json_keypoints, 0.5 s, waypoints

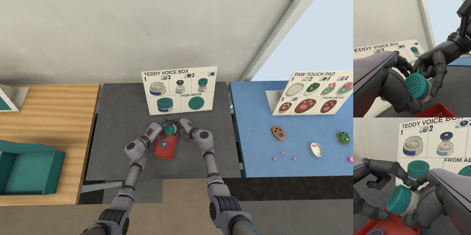R 473 43 84, -8 68 -73, 97 23 10, 33, tips 14 13 124, 23 78 126, 5 45 63, -12 43 56, -28 40 51. L 458 73 104, 35 -59 -72, -78 24 -58, 66, tips 15 -6 125, 24 -87 126, 5 -87 125, -11 -40 66, -27 -38 59. Base. Camera 216 4 933, 36 3 -93, 8 -100 0
{"right": {"points": [483.3, -38.1, 171.0, 447.4, 37.4, 80.9, 498.9, 49.4, 86.1], "thumb": [13.7, 13.5, 124.3], "index": [23.3, 78.4, 125.6], "middle": [5.0, 44.7, 63.1], "ring": [-11.8, 42.8, 56.1], "little": [-27.7, 40.1, 50.6]}, "left": {"points": [415.4, 144.2, 191.1, 424.2, 83.2, 79.4, 491.7, 62.8, 129.4], "thumb": [14.6, -5.7, 124.5], "index": [24.2, -87.2, 125.6], "middle": [5.0, -87.2, 125.1], "ring": [-11.3, -40.0, 65.6], "little": [-27.1, -37.8, 59.5]}, "base": [0.0, 0.0, 0.000]}

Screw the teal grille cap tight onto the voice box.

{"right": {"points": [474.1, -40.7, 168.3, 454.9, 41.1, 80.5, 492.3, 47.3, 86.5], "thumb": [21.7, 50.5, 114.3], "index": [20.4, 43.0, 113.8], "ring": [-11.6, 42.4, 56.1], "little": [-27.4, 39.7, 51.0]}, "left": {"points": [413.8, 143.8, 191.4, 424.2, 66.4, 93.3, 492.0, 79.5, 117.3], "thumb": [14.6, -14.9, 124.6], "index": [23.7, -84.1, 125.6], "middle": [5.0, -82.5, 125.3], "ring": [-11.4, -40.6, 65.8]}}
